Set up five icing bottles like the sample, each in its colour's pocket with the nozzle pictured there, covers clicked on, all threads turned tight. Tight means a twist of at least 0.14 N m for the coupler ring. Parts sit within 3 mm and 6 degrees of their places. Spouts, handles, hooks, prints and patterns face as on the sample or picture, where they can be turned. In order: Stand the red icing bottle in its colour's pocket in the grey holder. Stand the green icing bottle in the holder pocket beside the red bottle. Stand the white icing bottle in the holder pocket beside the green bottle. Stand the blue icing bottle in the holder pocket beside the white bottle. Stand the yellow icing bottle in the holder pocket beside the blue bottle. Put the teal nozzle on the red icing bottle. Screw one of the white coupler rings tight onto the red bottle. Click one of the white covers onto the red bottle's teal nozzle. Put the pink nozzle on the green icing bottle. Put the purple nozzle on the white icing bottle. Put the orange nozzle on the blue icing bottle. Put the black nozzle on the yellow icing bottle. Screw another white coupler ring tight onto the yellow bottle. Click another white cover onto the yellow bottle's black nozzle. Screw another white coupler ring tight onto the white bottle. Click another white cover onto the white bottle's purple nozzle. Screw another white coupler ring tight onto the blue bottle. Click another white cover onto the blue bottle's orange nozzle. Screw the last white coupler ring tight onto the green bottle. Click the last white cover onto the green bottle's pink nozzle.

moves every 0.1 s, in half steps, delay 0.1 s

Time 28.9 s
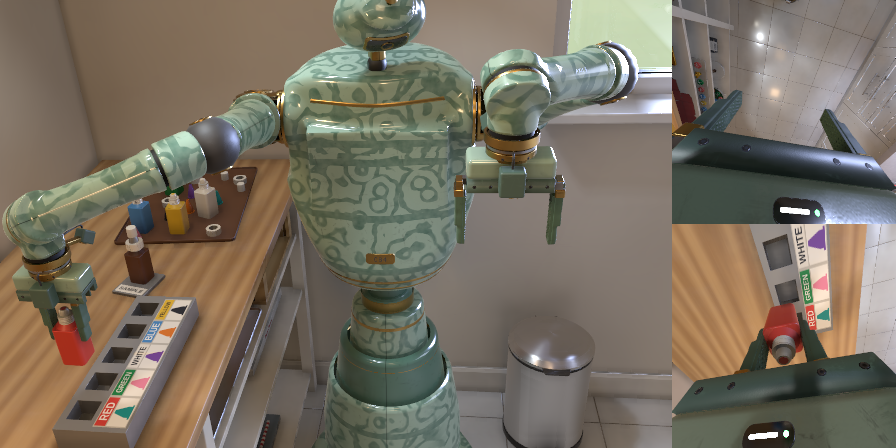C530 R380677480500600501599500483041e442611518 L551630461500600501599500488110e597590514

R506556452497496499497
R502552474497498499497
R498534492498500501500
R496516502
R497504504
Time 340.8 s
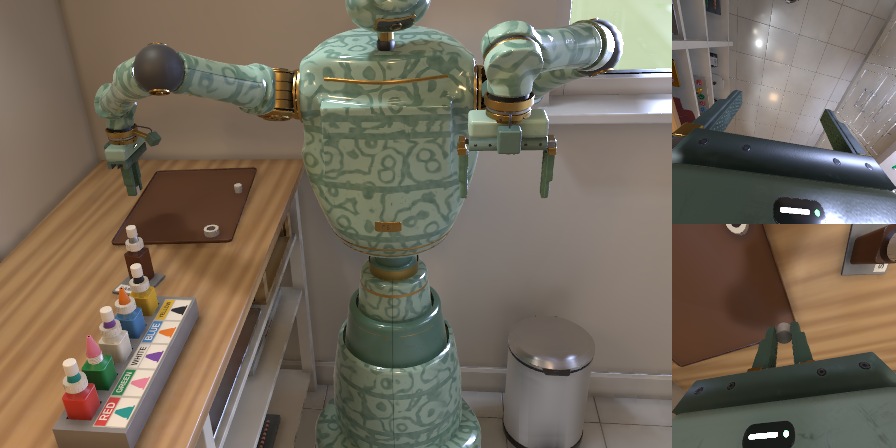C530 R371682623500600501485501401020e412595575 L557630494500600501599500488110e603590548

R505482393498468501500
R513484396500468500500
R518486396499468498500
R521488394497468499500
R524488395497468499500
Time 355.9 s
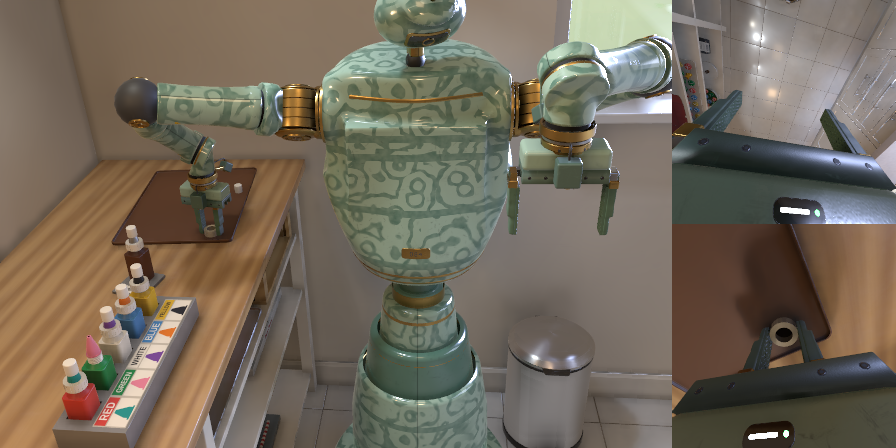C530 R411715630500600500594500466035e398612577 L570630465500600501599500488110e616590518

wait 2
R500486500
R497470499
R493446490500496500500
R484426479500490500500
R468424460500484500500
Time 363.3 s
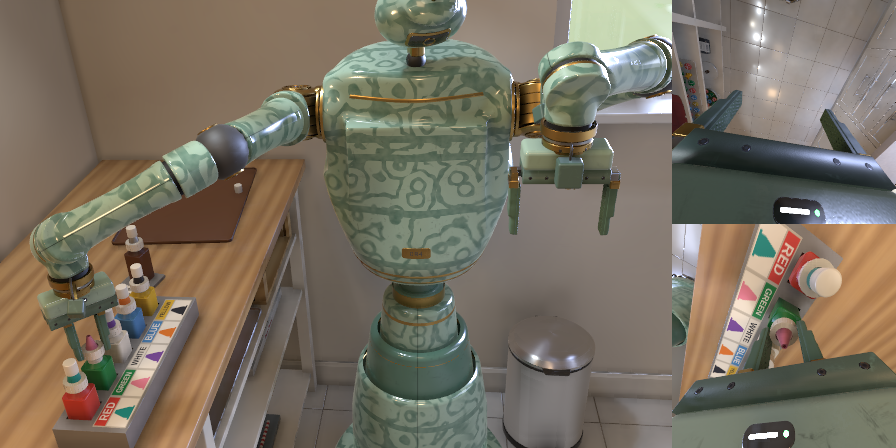C530 R384690488500600500412500453035e444618525 L570630465500600501599500488110e616590518

R499506503502606499500
R499506503500584500500
R499506503500556500510
R499506503502530499509
hold
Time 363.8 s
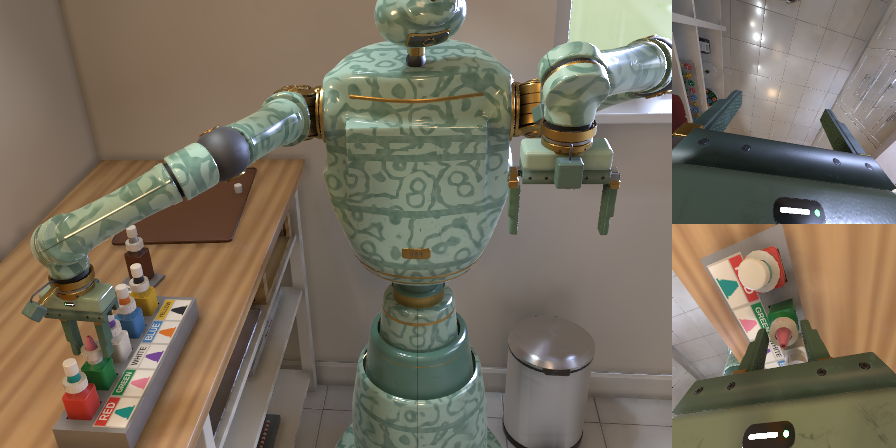C530 R384691489500600500403500525045e445618525 L570630465500600501599500488110e616590518

hold
hold
hold
hold
R502498499498466501500
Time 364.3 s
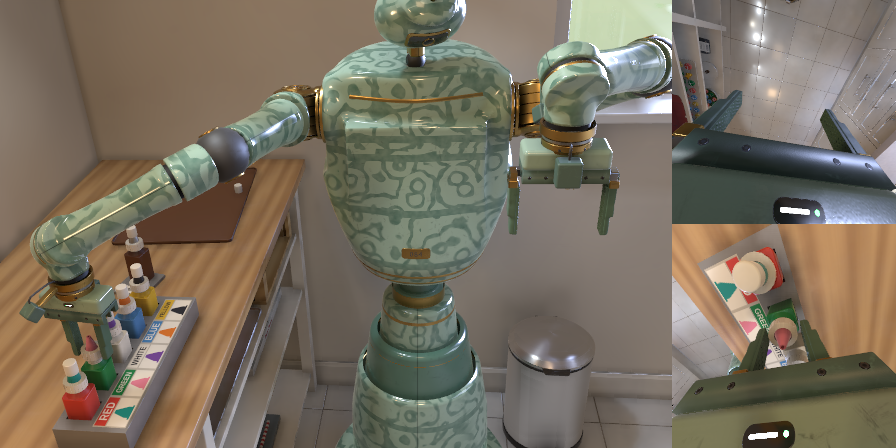C530 R384691489500600501404500527044e444619525 L570630465500600501599500488110e616590518

R504496498498428501500e498490501
R502496499500408500500
R500498500500396500500
R500500500498390501500
R500498500498390501500
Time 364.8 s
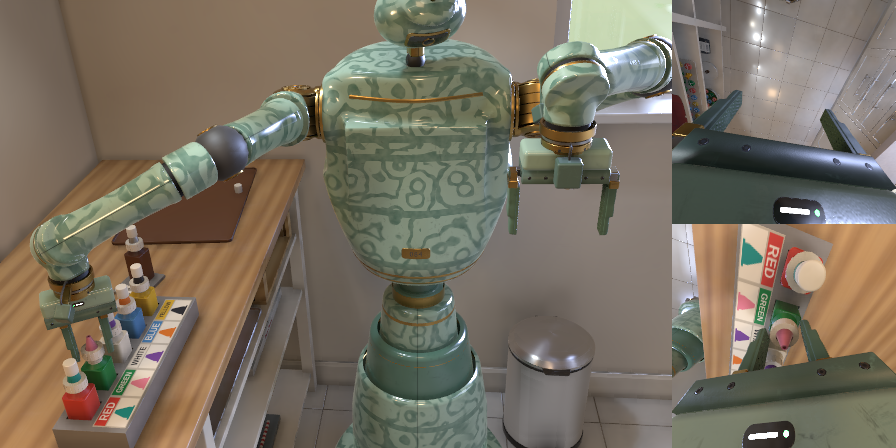C530 R384691488500600500411500454044e444618525 L570630465500600501599500488110e616590518

R501498502501390502500e499494503
R501500502501392502500
R500498500498390501500
R500500500500390500500
R500500500501390502500
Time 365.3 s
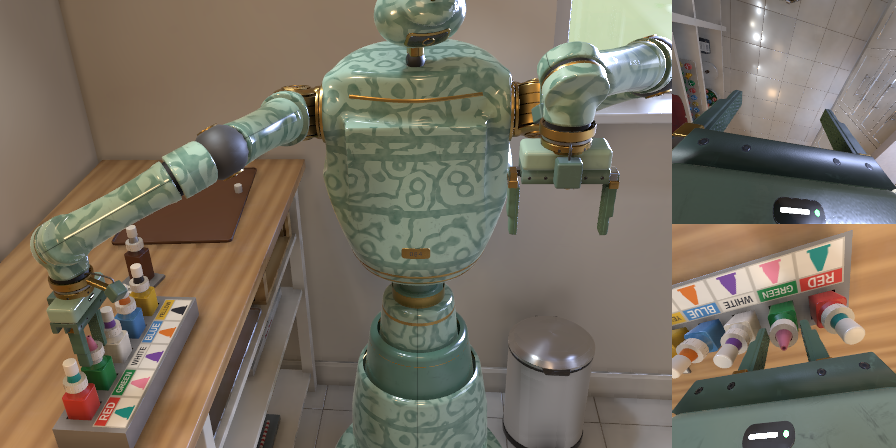C530 R384690488500600500495500400044e444618525 L570630465500600501599500488110e616590518

R501498502498392501500e500496500
R501498502498390501500
R501498502501390502500
R501500502501390502500e498498501
R500500500500392500500
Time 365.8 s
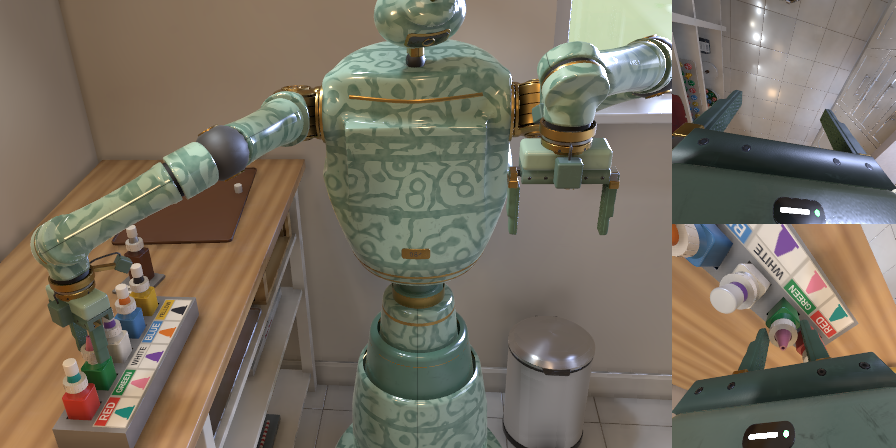C530 R384691488500600500583501445044e444618525 L570630465500600501599500488110e616590518

R498498501500390500500
R501500502498390501500
R501498502498390501500e501492502
R501498502499390503500
R501498502499392503500
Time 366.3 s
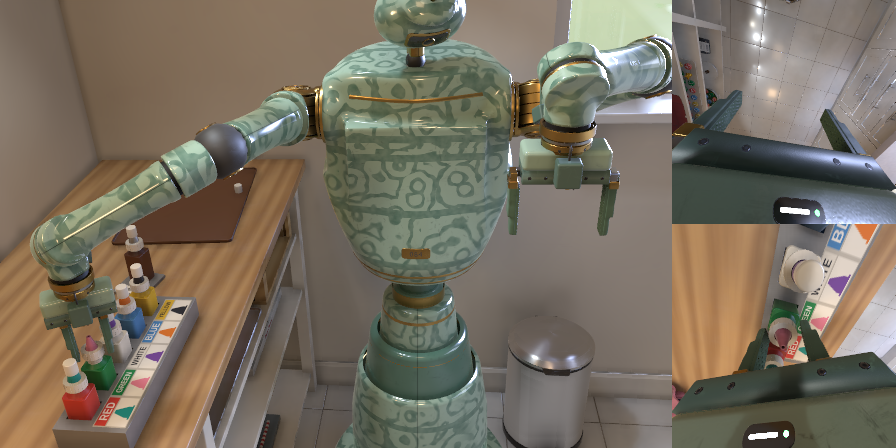C530 R384690488500600500590500544044e444617525 L570630465500600501599500488110e616590518

R501500502501392502500
R500500500501390502500e496498502
R498500501500390500500
R499498503500390500500
R501500502498394501500
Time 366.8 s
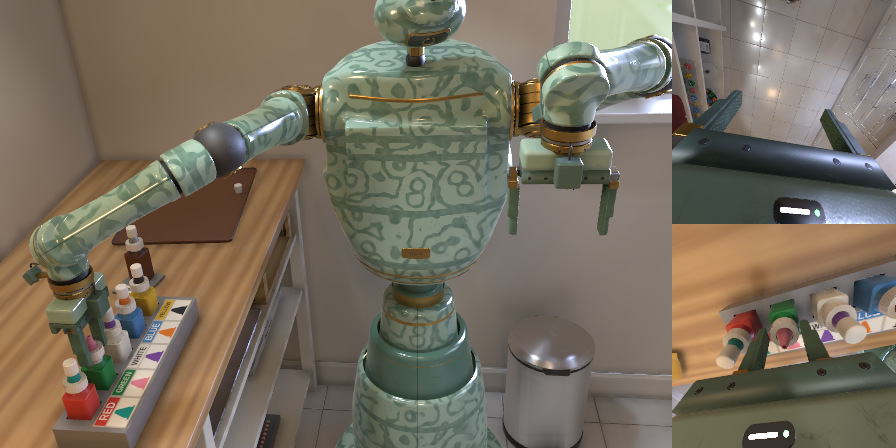C530 R384691488500600500508500600044e443617525 L570630465500600501599500488110e616590518

R500498500498414501500e498496501
R501498502501438502500
R501498502500466500500
hold
hold
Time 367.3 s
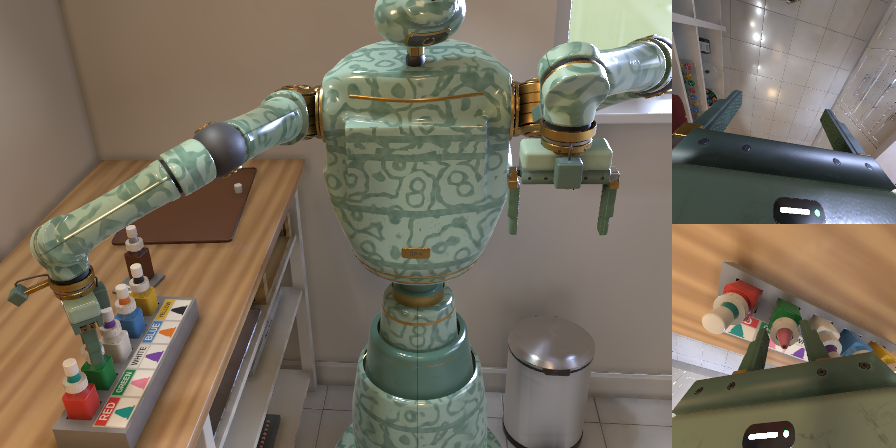C530 R384691488500600500450500587044e443617525 L570630465500600501599500488110e616590518

R500500500500502500486
hold
hold
hold
R501498502500506500500
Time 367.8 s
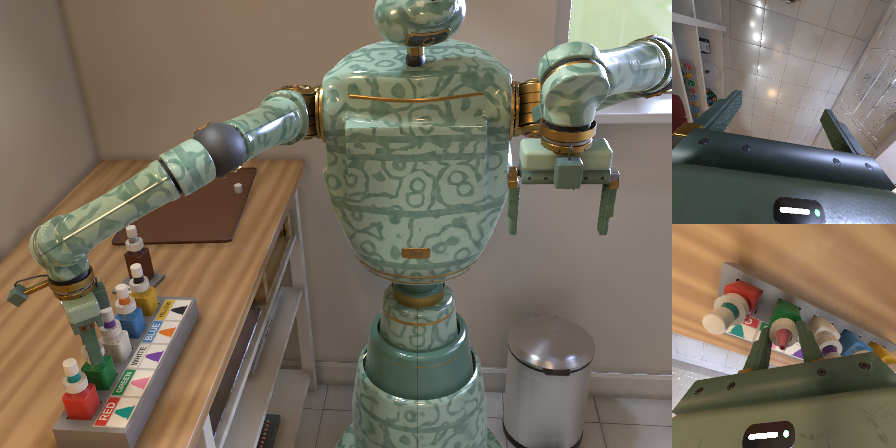C530 R384691488500600500451500587035e443617525 L570630465500600501599500488110e616590518

R501498502500544500494
R501498502500586500500
R501500502500604500500e500496500
R501500502502608499500
R501498502501610497500
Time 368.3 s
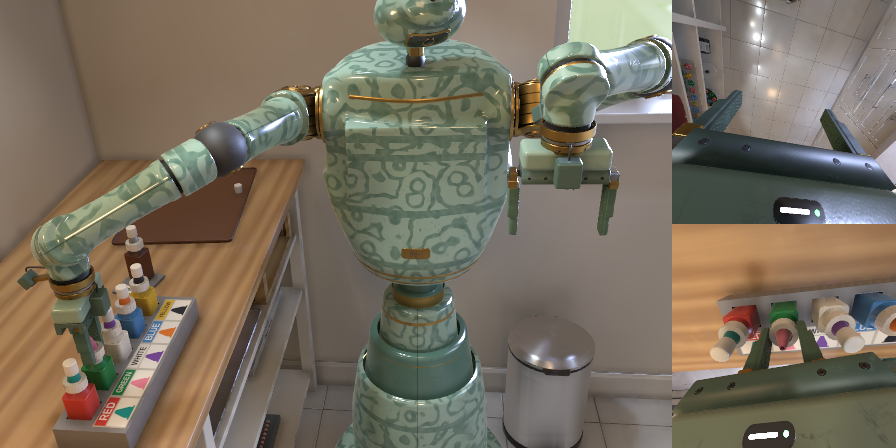C530 R384691488499600500512500599035e444617525 L570630465500600501599500488110e616590518

R501500502501610497500
R501498502501610497500
R501500502501610497500e496502502
R501500502501610497500
R504500503501610497500
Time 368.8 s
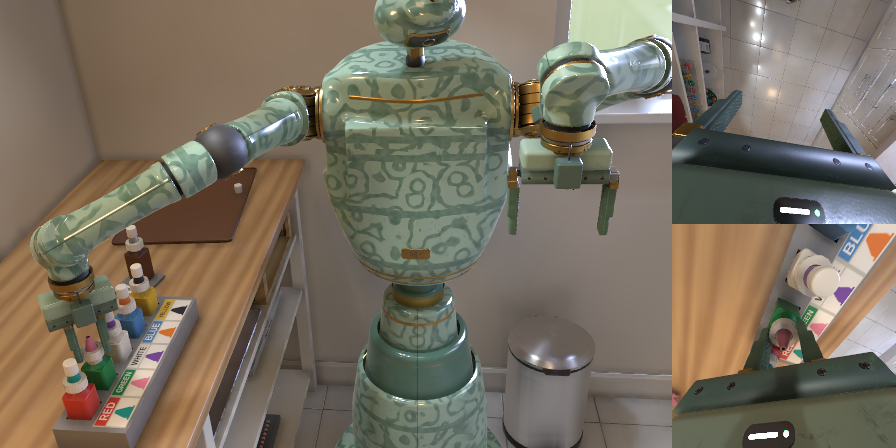C530 R384691488499600500592501540035e444617525 L570630465500600501599500488110e616590518

R504500503501610497500
R503500501501610497500e496500502
R503500501501610497500
R503500501498610496500
R503500501498610496500
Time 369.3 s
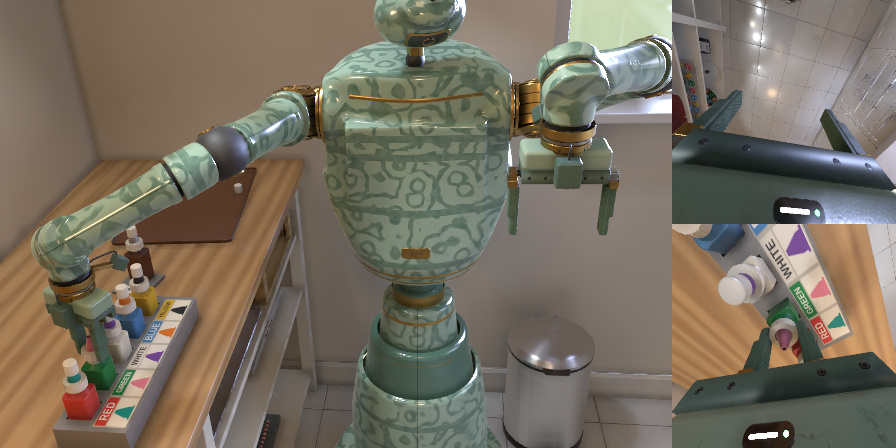C530 R384691488499600501581501441035e444618525 L570630465500600501599500488110e616590518

R502500499498610496500e495498503
R502500499499610498500
R502500499499610498500
R502500499499608498500
R500500500499610498500e496498502
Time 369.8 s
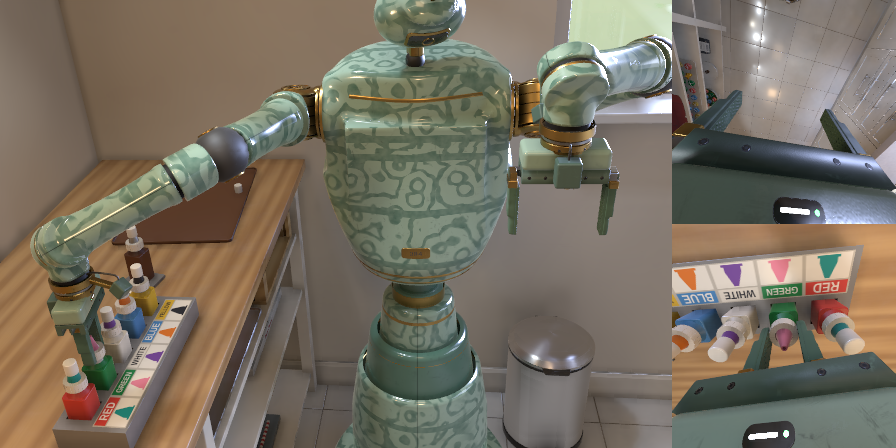C530 R384691488500600501491501400035e444619525 L570630465500600501599500488110e616590518

R500500500497612499500
R500500500498610501500
R500500500500610500500
R500500500499608498500e498498501
R500500500499606498500
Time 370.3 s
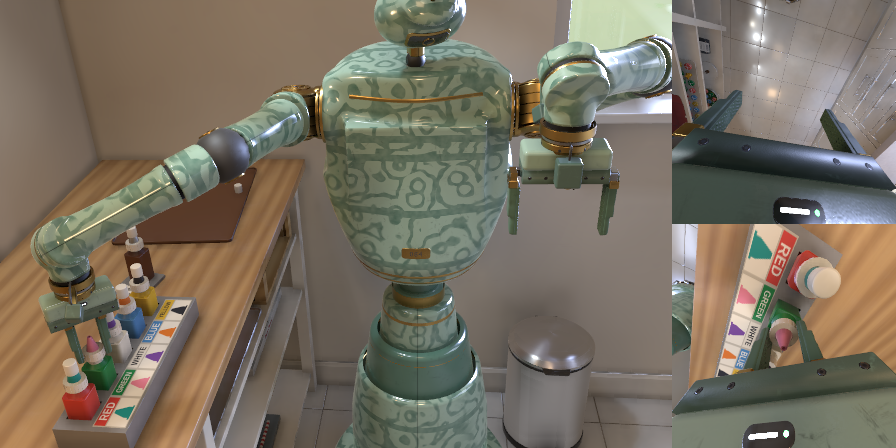C530 R384691488500600500406500467035e444619525 L570630465500600501599500488110e616590518

R500500500500600500510
R500498500500562500509
hold
R501498502
R501500502500500500500
